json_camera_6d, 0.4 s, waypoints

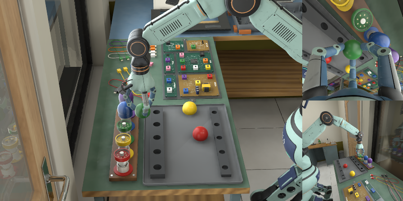R -30 24 1619, 3 82 57, -28 -54 80, 45, tips 0 -31 146, 26 15 146, -26 15 146. Base. Camera 1061, -3 -83 -56
{"arm": {"position": [-0.030, 0.024, 1.619], "rotation": [-0.960, 0.185, -0.210, -0.277, -0.537, 0.797], "gripper": 0.045, "thumb": [0.000, -0.031, 0.146], "index": [0.026, 0.015, 0.146], "middle": [-0.026, 0.015, 0.146]}, "base": [0.000, 0.000, 0.000]}

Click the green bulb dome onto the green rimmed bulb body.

{"arm": {"position": [-0.092, 0.044, 1.597], "rotation": [-0.960, 0.179, -0.214, -0.278, -0.537, 0.797], "gripper": 0.030, "thumb": [0.000, -0.016, 0.140], "index": [0.008, 0.005, 0.138], "middle": [-0.008, 0.003, 0.138]}, "base": [0.000, 0.000, 0.000]}
